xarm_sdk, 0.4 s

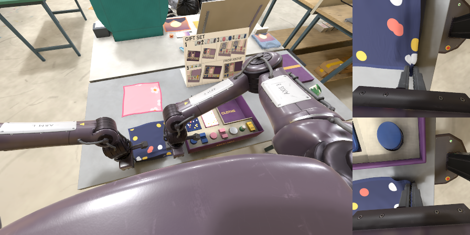R 303 -60 35, 0 0 -100, -100 1 0, 3. L 306 153 35, 0 1 -100, -100 0 0, 8. Base. Head -14 60. Camera 120 -15 692, 48 -12 -87, -24 -97 0
right.set_servo_cartesian([302.5, -59.9, 35.0, 179.9, 0.3, -90.3])
right.set_gripper_position(23)
left.set_servo_cartesian([306.3, 153.4, 35.2, 179.8, 0.4, -90.2])
left.set_gripper_position(63)
base.move(0.0, 0.0, 0.0)
head.move(-14.1, 60.0)

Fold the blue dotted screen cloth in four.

right.set_servo_cartesian([308.3, -60.7, 52.7, 179.9, 0.1, -90.5])
right.set_gripper_position(0)
left.set_servo_cartesian([311.0, 153.5, 52.9, 179.7, 0.5, -90.2])
left.set_gripper_position(37)
base.move(0.0, -0.1, 0.0)
